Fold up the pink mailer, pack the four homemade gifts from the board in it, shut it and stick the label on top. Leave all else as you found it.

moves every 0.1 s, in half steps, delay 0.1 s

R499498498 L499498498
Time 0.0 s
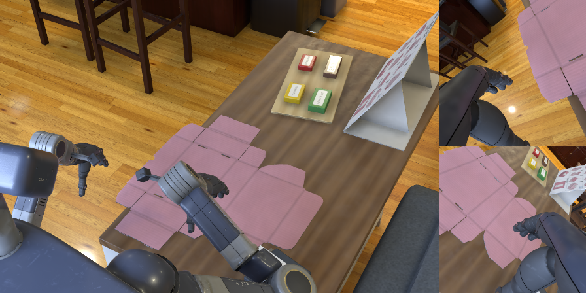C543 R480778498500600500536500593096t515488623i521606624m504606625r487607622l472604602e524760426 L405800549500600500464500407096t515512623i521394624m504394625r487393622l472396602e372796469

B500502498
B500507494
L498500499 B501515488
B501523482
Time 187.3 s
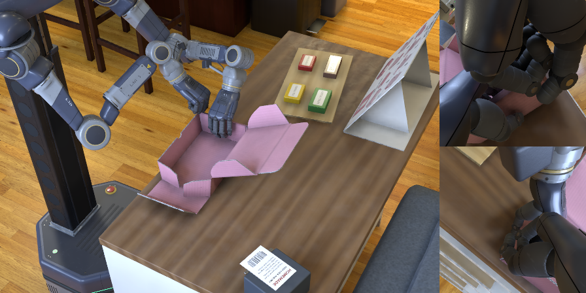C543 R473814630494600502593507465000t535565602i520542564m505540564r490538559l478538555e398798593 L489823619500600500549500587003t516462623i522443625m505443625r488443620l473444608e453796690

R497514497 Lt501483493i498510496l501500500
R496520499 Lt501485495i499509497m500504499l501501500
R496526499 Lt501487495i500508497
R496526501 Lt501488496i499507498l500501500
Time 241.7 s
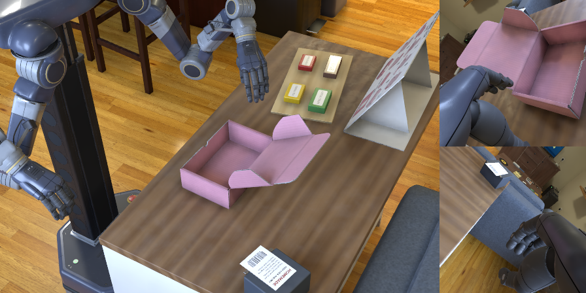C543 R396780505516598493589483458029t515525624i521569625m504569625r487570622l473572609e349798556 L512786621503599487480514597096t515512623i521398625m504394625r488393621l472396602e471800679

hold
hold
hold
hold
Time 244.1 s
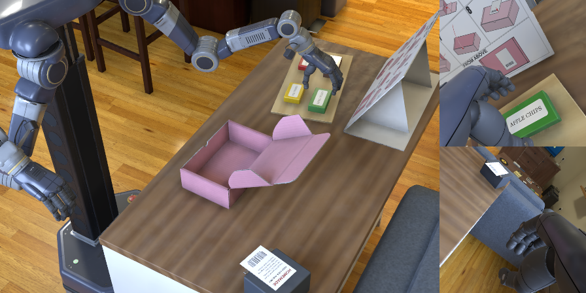C543 R397780505516598493589483458029t515525624i521569625m504569625r487570622l473572609e349798556 L570811652500600500406500534075t515498624i521408626m504408625r488408621l473408608e479794681

L500556500
L499540502
L499520502
hold
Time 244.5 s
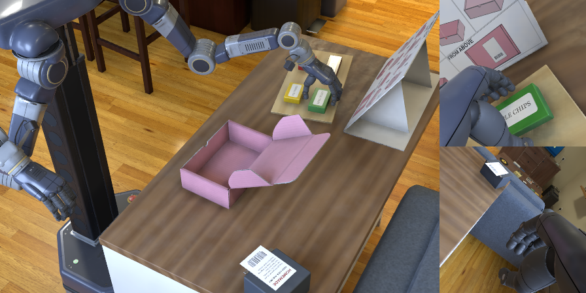C543 R397780505516598493589483458029t515525624i521569625m504569625r487570622l473572609e349798556 L570822652500600500406500534075t515498624i521408626m504408625r488408621l473408608e476797681

hold
L498498501
hold
Lt500494500i500504500m500505500r500505500l500505501
hold
Li500504500m500505500r500505500l500505501
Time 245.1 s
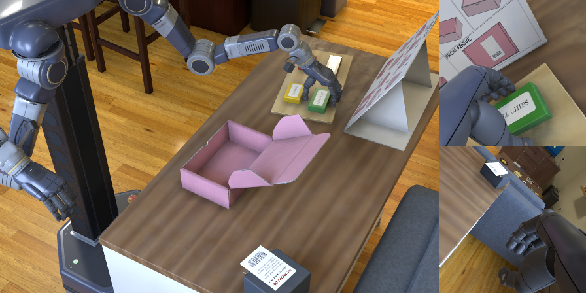C543 R397780505516598493589483458029t515525624i521569625m504569625r487570622l473572609e349798556 L570822652500600500406500534070t515495624i521410626m504411625r488410621l473412609e476797681

Lt500495500i500504500m500505500r500505500l499500499
Lt500495500i500504500m500505500r500505500l499498499
Lt500495500i500504500m500505500r499505500l499497498
Lt500496500i500504500m500505500r499505500l499497498
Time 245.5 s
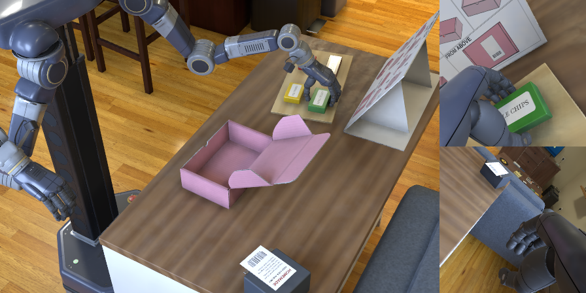C543 R397780505516598493589483458029t515525624i521569625m504569625r487570622l473572609e349798556 L570822652500600500406500534059t515490624i521415626m504416625r488416621l473418611e476797681

Lt500496500i500504500m500505500r500505500l499496498
Lt500501500i500505500m500505500r500505500l499492498
Li500505500m500499500r501500500
Li500505500r500499500
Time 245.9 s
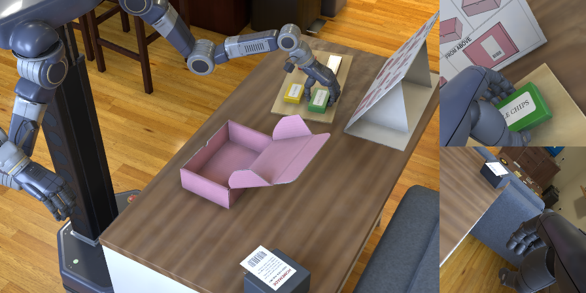C543 R397780505516598493589483458029t515525624i521569625m504569625r487570622l473572609e349798556 L570822652500600500406500534053t516488624i521420626m504421625r487421622l473416611e476797681

Li500502500
Lt500492500i500503500m500503500r500501500
Lt500485499i500506499m500506499
Lt501480498i500509499m500507499r500502500
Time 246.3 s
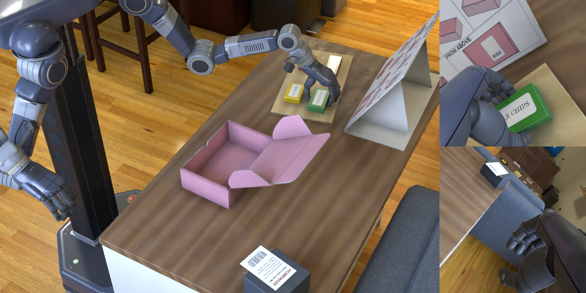C543 R397780505516598493589483458029t515525624i521569625m504569625r487570622l473572609e349798556 L570822652500600500406500534053t515489624i521422626m504420625r488420622l472410609e476797681

Lt501482498r500502500
Li500511498m500506499r500503500
hold
hold
Lt501482497
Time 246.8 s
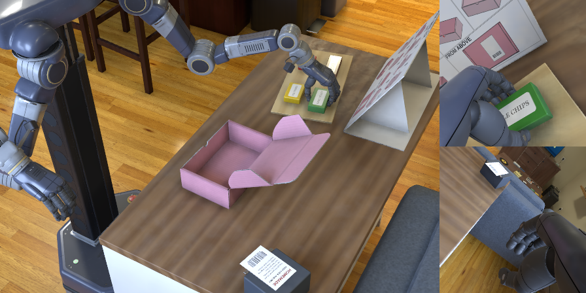C543 R397780505516598493589483458029t515525624i521569625m504569625r487570622l473572609e349798556 L570822652500600500406500534049t516487624i521423625m504422625r488422622l472410609e476797681

hold
hold
L499498502
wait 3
L494458498500504500500
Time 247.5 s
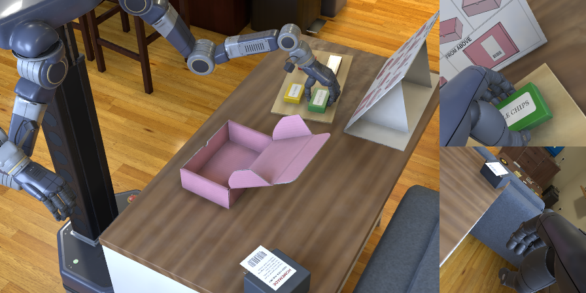C543 R397780505516598493589483458029t515525624i521569625m504569625r487570622l473572609e349798556 L570822652500600500406500534049t516487624i521423625m504422625r488422622l472410609e476797681

L488418492500508500500
L462412473500520500500
L433430448500536500500e504498501
L416450431500548500500
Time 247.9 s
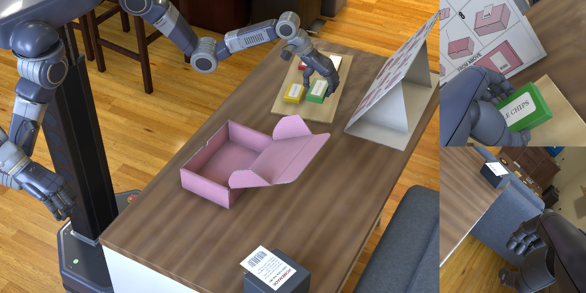C543 R397780505516598493589483458029t515525624i521569625m504569625r487570622l473572609e349798556 L567809649500600500409500541049t516487624i521423625m504422625r488422622l472410609e479795681

L403466423500556500500
L396480417499560502500
L395490417499562502500
L395496417499562502500
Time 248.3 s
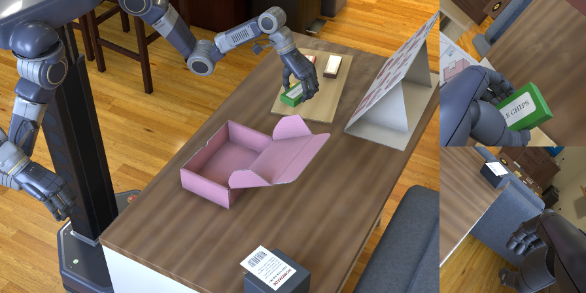C543 R397780505516598493589483458029t515525624i521569625m504569625r487570622l473572609e349798556 L544800630501600500437500578049t516487624i521423625m504422625r488422622l472410609e475797679

L393496416499562502500
L393496416499564502500
L393496416499564502500
L395496417499566502500
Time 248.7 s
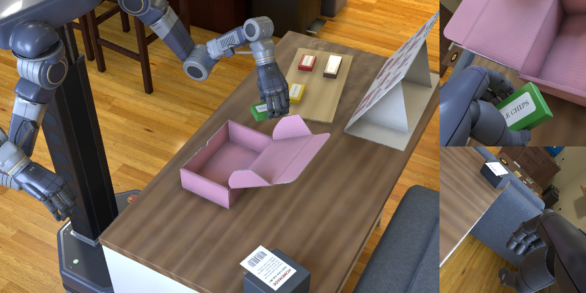C543 R397780504516598493589483458029t515525624i521569625m504569625r487570622l473572609e349798556 L523800613500600500474500597049t516487624i521423625m504422625r488422622l472410609e474798675

L395498417499570502500
L395500417498572501500
L399502416498570501500
L421508410500556500500
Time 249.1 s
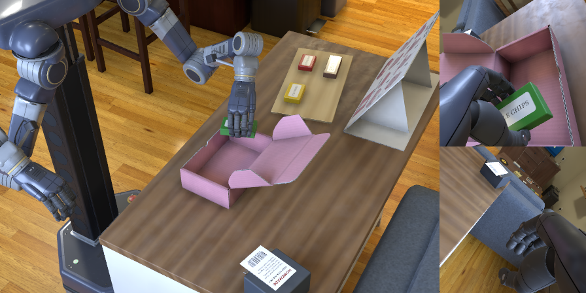C543 R397780504516598493589483458029t515525624i521569625m504569625r487570622l473572609e349798556 L497799592500600500533500594049t516487624i521423625m504422625r488422622l472410609e476794663

L450520405500538500500
L479542419498520501500
L497562443
L503574474
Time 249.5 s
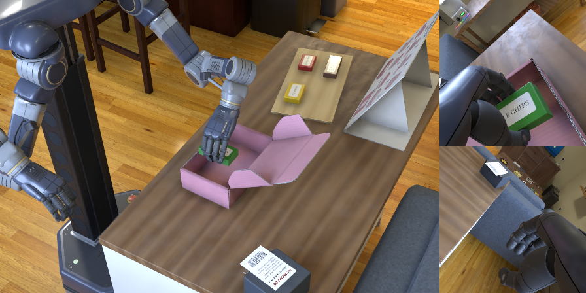C543 R397780504516598493589483458029t515525624i521569625m504569625r487570622l473572609e349798556 L488806573500600501556500583049t516487624i521423625m504422625r488422622l472410609e476789653

L504576495
L501564502e489516516
L501544502
L501524502
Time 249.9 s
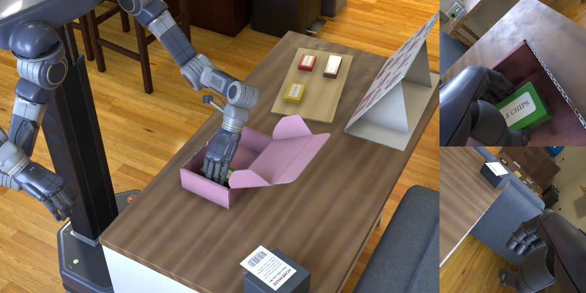C543 R397780505516598493589483458029t515525624i521569625m504569625r487570622l473572609e349798556 L488821570500600500556500583049t516487624i521423625m504422625r488422622l472410609e474793656

hold
hold
L499498504
Lt500487498i499507499m500504499
